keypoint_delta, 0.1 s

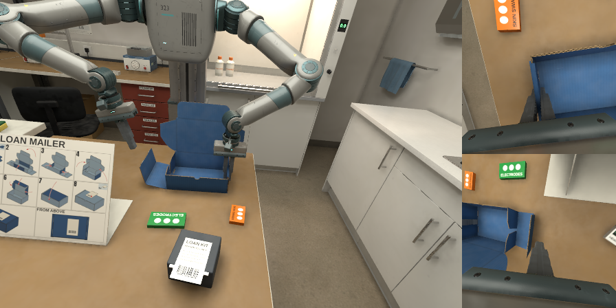R -349 465 765, 27 96 0, -96 27 1, 0. L 39 584 762, 0 100 0, -100 0 0, 8. Base. Camera 1388, 5 52 85, 100 -9 0

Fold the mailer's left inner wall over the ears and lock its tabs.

R501544497511497501511499500 L499507499505500501496500501 B500500500
